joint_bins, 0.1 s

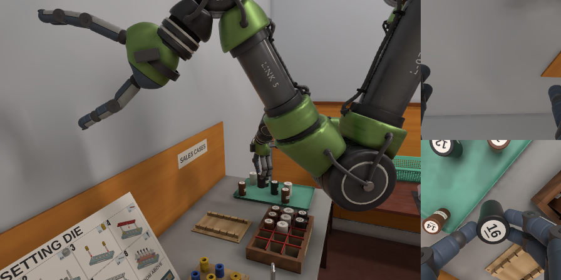R joints 1 -2 94 -30 -64 -129, 501 -275 147, 0 0 -100, -71 71 0, 27, tips 0 -22 145, 12 23 146, -12 23 146. L joints 27 14 137 0 -108 0, 559 469 601, 88 46 -13, -11 -6 -99, 126, tips 0 75 145, 12 -74 147, -12 -74 147. Torso joints 813. Base. Camera 201 748 604, 44 -86 -28, -90 -44 -6

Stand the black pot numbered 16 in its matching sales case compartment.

116 121 134 124 122 139 25 128 128 128 128 128 128 128 128 128 128 128 128 128 128 128 255 128 128 128 128 128 128 128 128 128 128 128 128 128
